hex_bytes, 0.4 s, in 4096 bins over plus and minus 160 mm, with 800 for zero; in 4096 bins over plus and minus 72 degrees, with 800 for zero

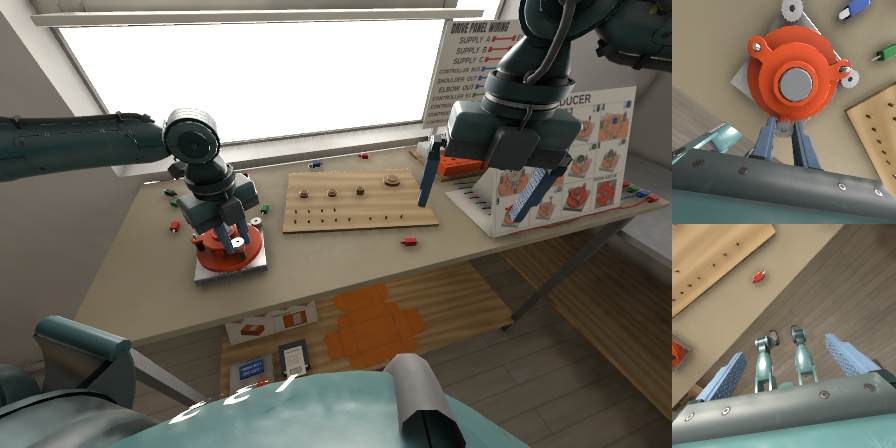R 181 206 260, 0 100 0, 97 0 -26, 110. L -190 345 319, 0 100 0, 69 0 73, 23. Base. Camera 425, 0 68 73, 100 0 0

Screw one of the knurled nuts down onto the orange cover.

8008008008008008000007FE801804810803D37D50800800800
